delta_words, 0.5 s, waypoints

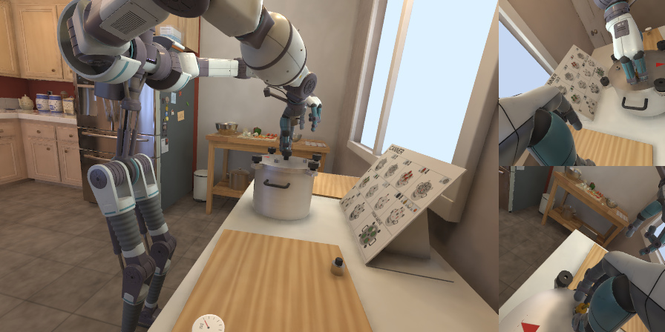R 146 137 895, -2 100 -6, 18 6 98, 20, tips 21 38 153, 34 78 154, 9 78 155. L 275 63 1116, -1 100 0, -45 0 89, 37, tips 21 -19 154, 21 -97 155, 9 -55 93. Base. Camera 1213, 2 24 97, 100 -8 0

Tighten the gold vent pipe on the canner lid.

R right 3 down 1 ccw 55 close 1t499500500m500500500 L near 1 tipaway 0 close 1t500500500i500500500m500500500 B500500500
